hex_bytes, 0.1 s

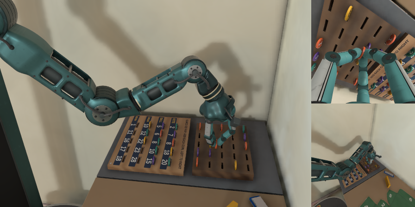R 158 550 738, 0 100 0, -99 0 17, 1, tips 0 -12 152, 6 4 151, -6 4 152. Base. Camera 628, -2 49 87, 100 4 0

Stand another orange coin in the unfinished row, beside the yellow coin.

8019127F380C80B800FC6800800800800800800800800800800800800
